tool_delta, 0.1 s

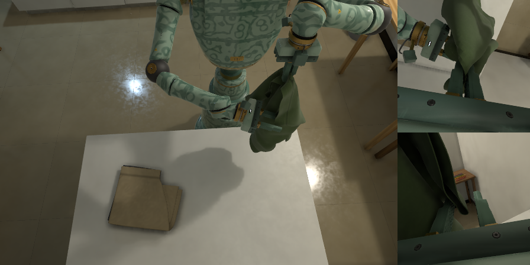R 242 822 441, 95 10 -29, -29 -1 -96, 33. L 241 661 515, -5 98 -18, 100 6 1, 5. Base. Camera 1246, -4 89 45, 100 4 0

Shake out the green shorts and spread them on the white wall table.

R500500500 L500500499500500500495 B500500500
